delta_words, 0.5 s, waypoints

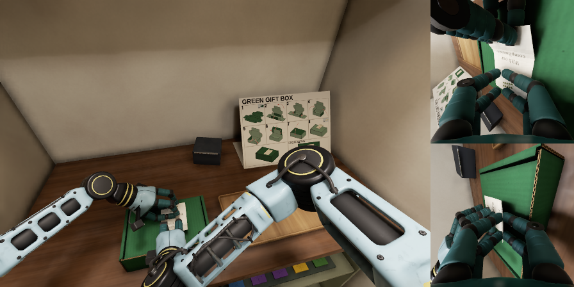R -113 525 284, -16 61 77, 13 79 -60, 0, tips 18 -5 130, 19 6 131, -19 6 130, -19 -5 130. L -128 532 361, 70 69 19, -68 72 -12, 0, tips 19 6 130, 19 -10 131, -19 -10 131, -19 7 130. Base. Head -13 38. Camera 1445, 0 61 79, 100 0 0

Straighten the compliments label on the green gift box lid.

R up 6 ccw 1 open 23t500486501i500516500m500514500r500485500 L right 1 down 10 tipaway 0 open 21t499522506i500500500m500500500r500516504 B500500500
